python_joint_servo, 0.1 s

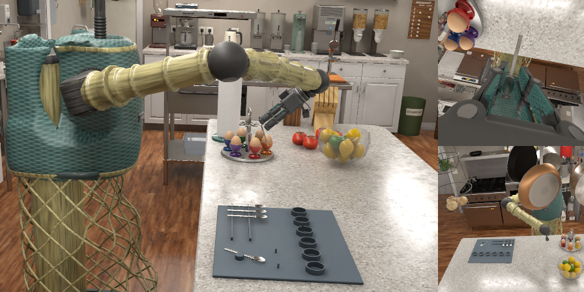R joints 109 17 67 82 -30 -102 60, 660 44 204, -72 0 -69, -2 -100 2, 21. Torso joints 687. Base. Camera 750 -1898 665, -13 95 -28, 99 15 4
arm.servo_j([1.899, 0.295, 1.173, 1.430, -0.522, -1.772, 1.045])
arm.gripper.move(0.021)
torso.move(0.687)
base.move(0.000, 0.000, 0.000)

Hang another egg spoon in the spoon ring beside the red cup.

arm.servo_j([1.878, 0.260, 1.192, 1.396, -0.390, -1.720, 1.169])
arm.gripper.move(0.012)
